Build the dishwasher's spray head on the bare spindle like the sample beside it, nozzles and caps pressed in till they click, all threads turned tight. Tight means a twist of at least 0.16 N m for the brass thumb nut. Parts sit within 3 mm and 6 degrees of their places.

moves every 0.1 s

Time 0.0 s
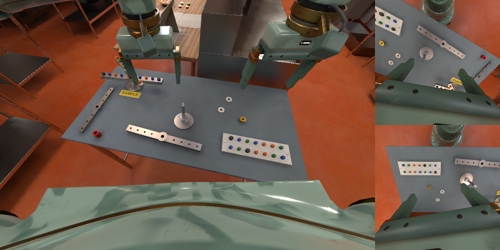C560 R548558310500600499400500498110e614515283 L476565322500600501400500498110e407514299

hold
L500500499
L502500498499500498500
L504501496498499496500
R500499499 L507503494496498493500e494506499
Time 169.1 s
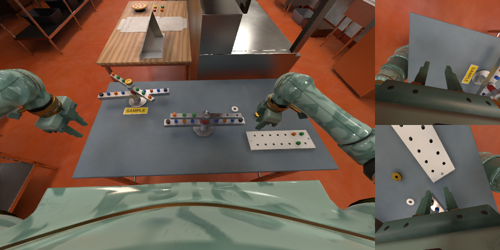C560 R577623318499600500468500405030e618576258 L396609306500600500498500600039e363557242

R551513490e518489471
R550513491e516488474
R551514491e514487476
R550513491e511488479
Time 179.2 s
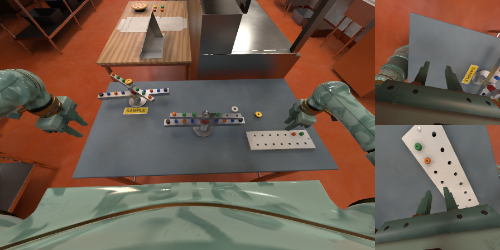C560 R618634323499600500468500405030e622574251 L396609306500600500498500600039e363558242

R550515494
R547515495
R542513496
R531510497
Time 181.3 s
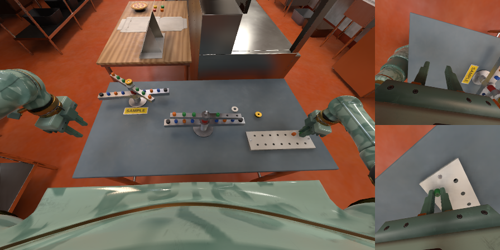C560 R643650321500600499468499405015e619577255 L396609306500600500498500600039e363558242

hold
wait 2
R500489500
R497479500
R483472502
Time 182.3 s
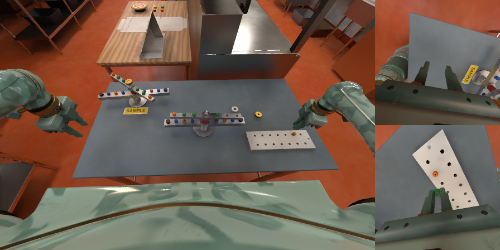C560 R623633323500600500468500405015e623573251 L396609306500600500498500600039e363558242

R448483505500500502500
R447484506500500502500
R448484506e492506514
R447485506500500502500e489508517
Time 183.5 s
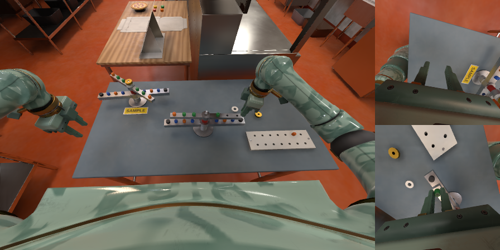C560 R556616331495600500468499405015e606577275 L396609306500600500498500600039e363557242

R455495505
R468499504
R481502502500500501500
R492503500
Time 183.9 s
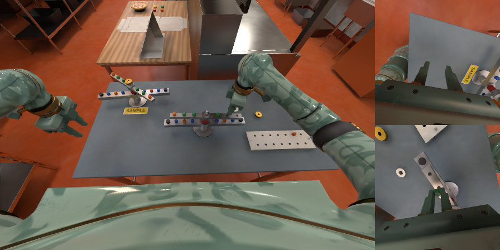C560 R544616332494600500468498405015e598578282 L396609306500600500498500600039e363557242

hold
hold
hold
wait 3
R499502498
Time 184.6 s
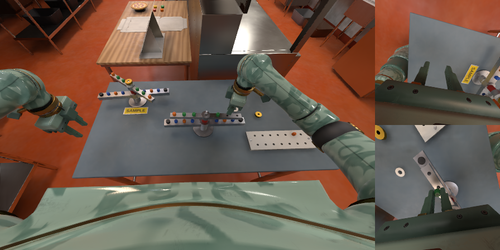C560 R544616332494600500468498405015e597578282 L396609306500600500498500600039e363557242

R499506497
R500510498
R501512499
R500513500e494511494
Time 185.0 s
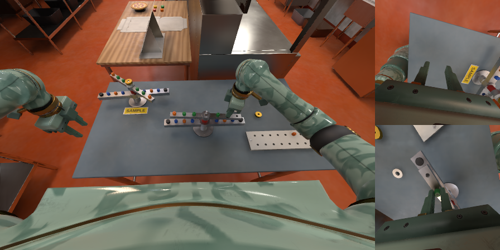C560 R543621332494600500468498405015e597580281 L396609306500600500498500600039e363557242

R499514500
R499515499
R499517499
R499515499
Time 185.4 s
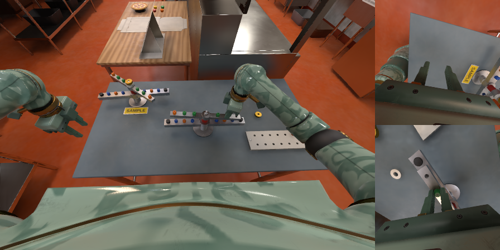C559 R543624333493600501468498405015e595584280 L396609306500600500498500600039e363558242

hold
hold
R500506499499500498500
R500501499499500496500
R499497499500500495500
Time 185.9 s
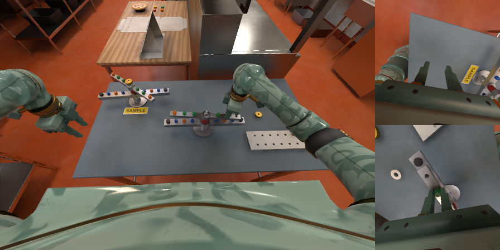C560 R543623332496600500468499405015e595583280 L396609306500600500498500600039e363558242

R499495499500500496515
R499495499
R500497500
hold
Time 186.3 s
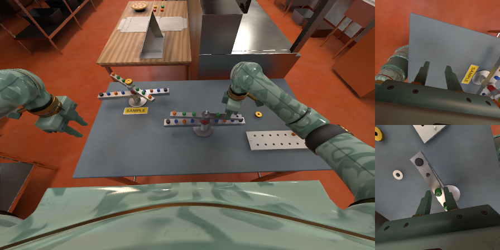C560 R543622332500600500468500405030e595581282 L396609306500600500498500600039e363557242

hold
hold
hold
R500489499
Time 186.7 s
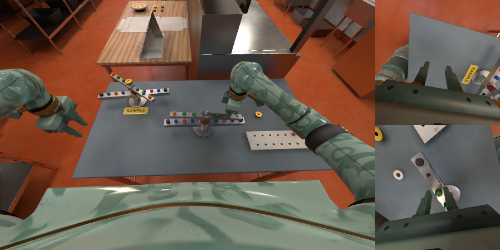C560 R543622332500600500468500405030e595581282 L396609306500600500498500600039e363557242

R503480499
R519481498
R537489495e525492486
R549499493e529498475
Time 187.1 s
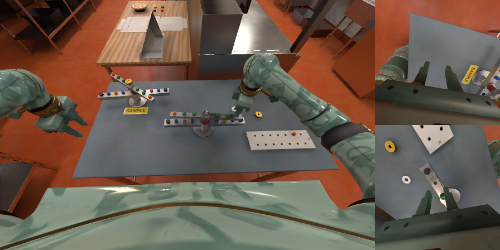C560 R554615330500600500468500405030e602576280 L396609306500600500498500600039e363558242

R553508493e528501471
R553514493500500499500e525502470
R552516494e522501470
R553516494e519500470
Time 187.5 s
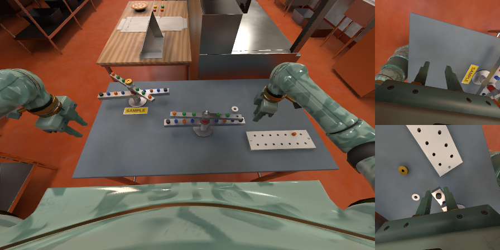C560 R577621328500600500468500405030e613577267 L396609306500600500498500600039e363557242

R554517493
R552517493
R552518493
R552518494
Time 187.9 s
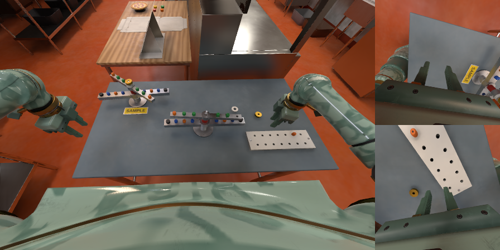C560 R599629325500600500467500405030e619576256 L396609306500600500498500600039e363558242

R552518494e507499483
R551518493500499499500
R550519493
R549518494
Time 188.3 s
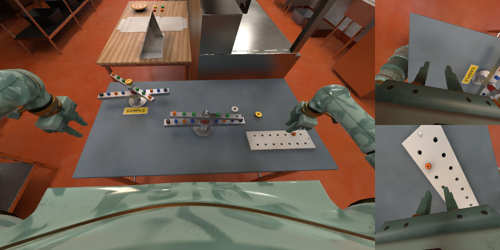C560 R621638322500600500468500405030e622575250 L396609306500600500498500600039e363558242

R544517495
R532512496
R519508497
R508503499
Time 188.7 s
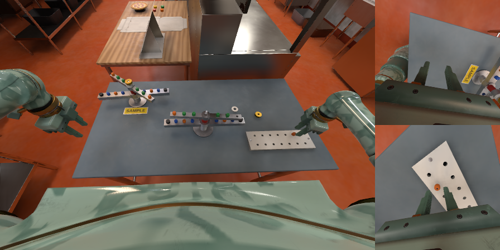C560 R633643320500600500468500405030e622575250 L396609306500600500498500600039e363558242

hold
hold
hold
hold
R500507500
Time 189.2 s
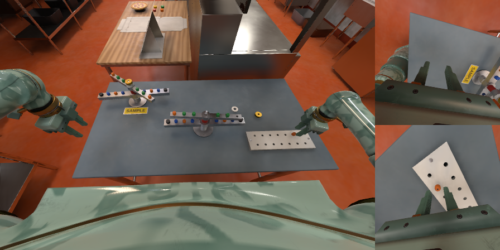C560 R634642320500600500468500405030e622575250 L396609306500600500498500600039e363558242

R500514500
R499516499
R499513499
R500508499
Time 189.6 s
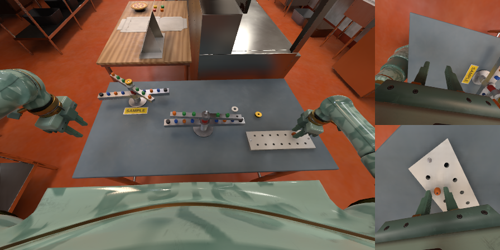C560 R633648320500600500468500405030e620578251 L396609306500600500498500600039e363558242

hold
hold
R500499500500500500470
hold
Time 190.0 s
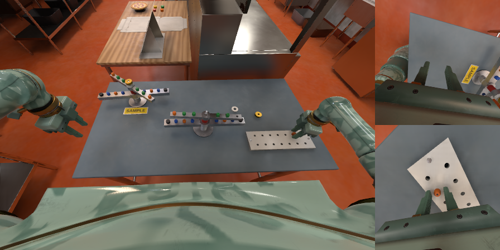C560 R633649320500600500468500405025e620578251 L396609306500600500498500600039e363558242

hold
hold
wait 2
R500490500
R497479500
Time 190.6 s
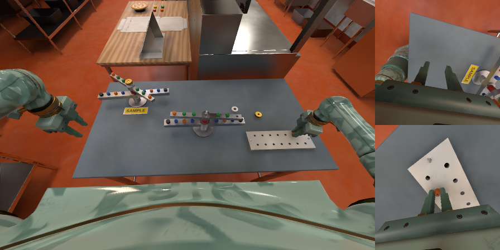C560 R633648320500600500468500405015e620577251 L396609306500600500498500600039e363558242

R482470502500500501500
R466468504
R456472506500500501500e502497502
R451476506500500502500e498501506
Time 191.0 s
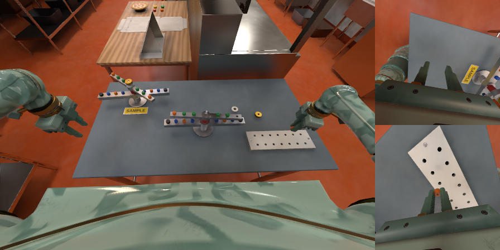C560 R621635322500600500468500405015e623573250 L396609306500600500498500600039e363558242

R448479507
R448481507500500502500
R446483507
R446483507499500502500
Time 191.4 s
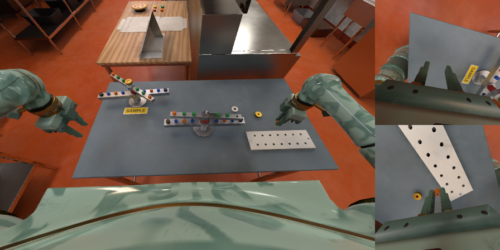C560 R599627325498600501468500405015e621574255 L396609306500600500498500600039e363557242

R447484507499500502500
R447485507500500502500e483506524
R447486507500500502500e481507525
R447487507500500502500e480505527
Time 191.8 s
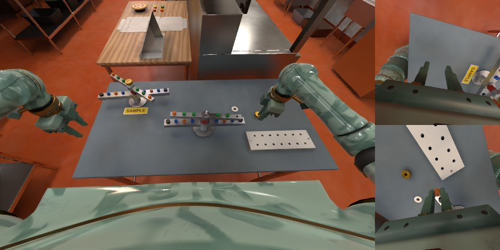C560 R576620328496600500468499405015e614576266 L396609306500600500498500600039e363558242

R450488507500500502500e479503526
R455490506500500502500
R466494504
R479498503
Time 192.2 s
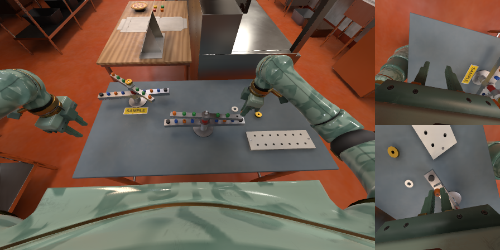C560 R557616331494600500468498405015e605577276 L396609306500600500498500600039e363558242

R490500501
hold
hold
hold
hold
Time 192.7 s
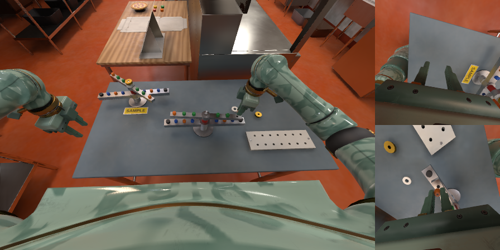C560 R554616331494600500468498405015e604577277 L396609306500600500498500600039e363558242

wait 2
R501501498
R502503497
R502508497
R501513498
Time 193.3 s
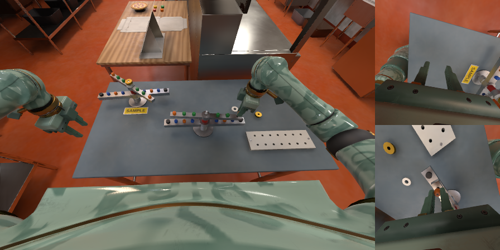C560 R555618331494600500468498405015e604578276 L396609306500600500498500600039e363558242

R500515499
R499515500
R499515500e494512494
R500516499
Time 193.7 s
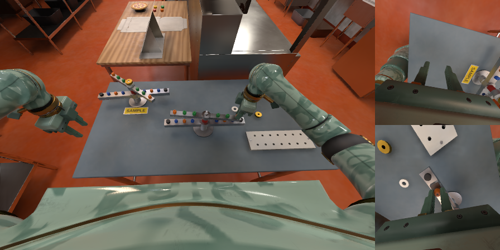C559 R555623331494600500468498405015e603582275 L396609306500600500498500600039e363558242

R501515499
R501513499499500500500
hold
hold
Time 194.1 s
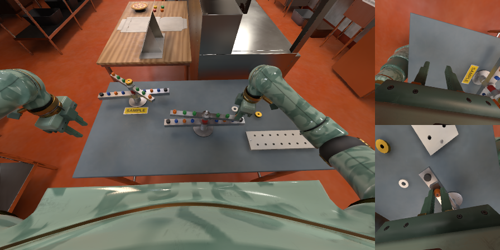C559 R555624331493600501468499405015e602583274 L396609306500600500498500600039e364558242

R501512499
R501513499
hold
R501512498
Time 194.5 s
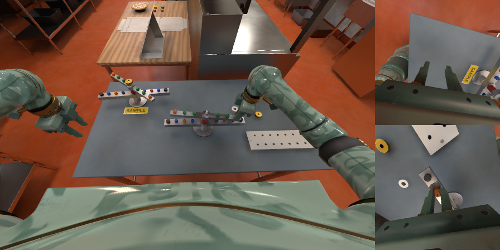C559 R555624331493600501468499405015e602583274 L396609306500600500498500600039e364558242

hold
hold
hold
R501504498499500497500
R501497498499501495500
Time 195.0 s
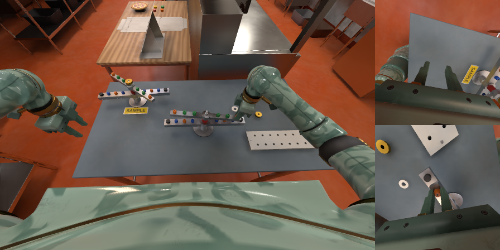C560 R555624331496600501468499405015e602583274 L396609306500600500498500600039e363557242

R501492498499501495500
R501490499500500496500
R501492499
R501496499500500500515
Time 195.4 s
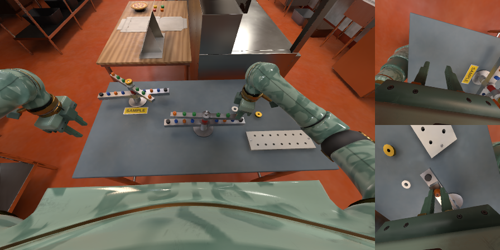C560 R555621330500600500468501405015e602580277 L396609306500600500498500600039e363557242

R501499500
hold
hold
hold
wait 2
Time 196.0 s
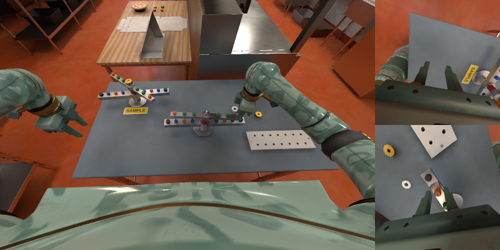C560 R555621330500600500467500405030e602580277 L396609306500600500498500600039e363557242

R499490499
R500481502500500500534
R506477514500499500500
R512481528500498500500e492490515
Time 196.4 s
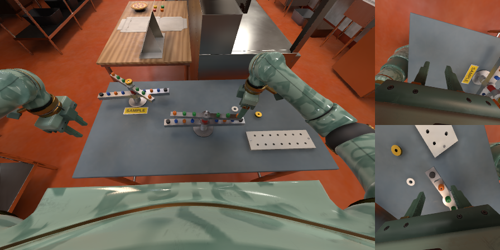C560 R557614334500600500468500405064e603576280 L396609306500600500498500600039e363557242

R515495539500497500500
R516512543500497500500
R517525542500497500500
R516532538500497500500
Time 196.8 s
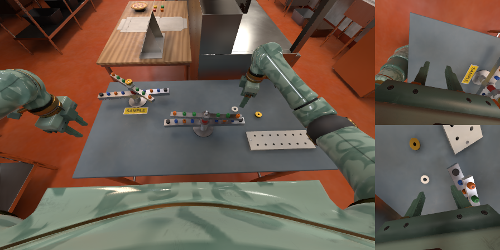C560 R563620352499600499473499404064e594576286 L396609306500600500498500600039e363558242

R514538532501497499500
R511543527501497499500
R508545519
R506542513
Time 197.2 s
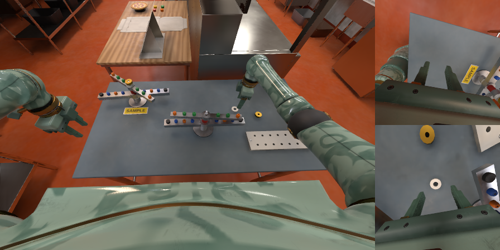C560 R567638362500600498476498403064e583577292 L396609306500600500498500600039e363558242

R504532506502499499500
R502521502
R501510500
R500503500
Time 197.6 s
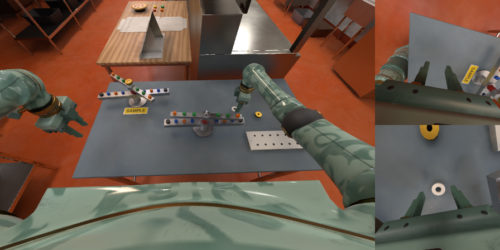C560 R568645364500600500476500403064e579578293 L396609306500600500498500600039e363558242

hold
hold
hold
R498505500
R496510500
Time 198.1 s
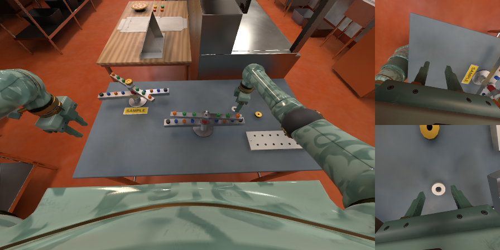C560 R568646364500600500476500403064e578578293 L396609306500600500498500600039e363558242

R496513500
R499513500500500500500
R499512499
R500509499
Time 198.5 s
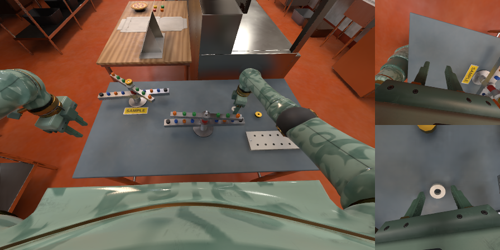C560 R567652364500600500476500403064e575578294 L396609306500600500498500600039e363558242

hold
R500501500
hold
hold
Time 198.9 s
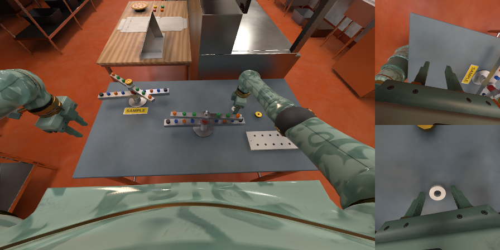C560 R567653364500600500476500403064e574578294 L396609306500600500498500600039e363558242

R500500500500500500460
R500500500500500500460
R500499500500500500460
R500500499500500500490
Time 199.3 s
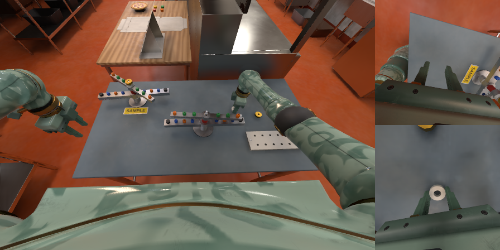C560 R567653364500600500476500403037e574577294 L396609306500600500498500600039e363558242

R500500499500500500490
R500500499500500500490
hold
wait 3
R500489500
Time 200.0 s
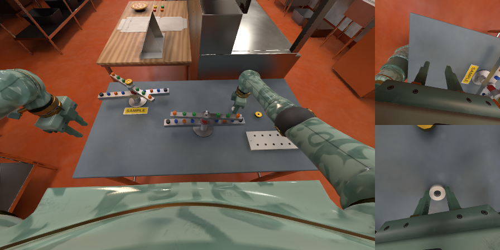C560 R567653363500600500476500403037e574578294 L396609306500600500498500600039e363558242

R497478498
R486468492500498500500
R473463486500496500500
R466462482499495500500
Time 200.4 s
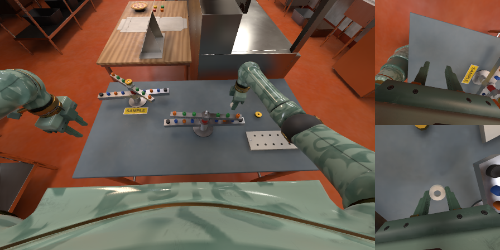C560 R559639360500600501480501402037e579581290 L396609306500600500498500600039e363558242

R462464480499495500500
R460466479499494501500
R460469479499494501500
R459470478499494500500
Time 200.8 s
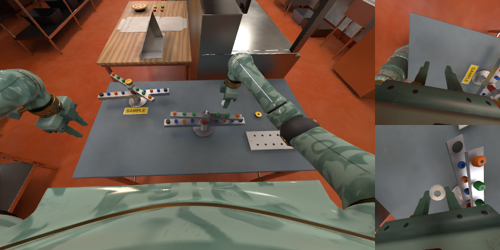C560 R542624351500600501488501401037e579583289 L396609306500600500498500600039e363558242

R457471478499494500500
R456473478499494500500
R455474478499494500500
R457478478499494501500e493481516
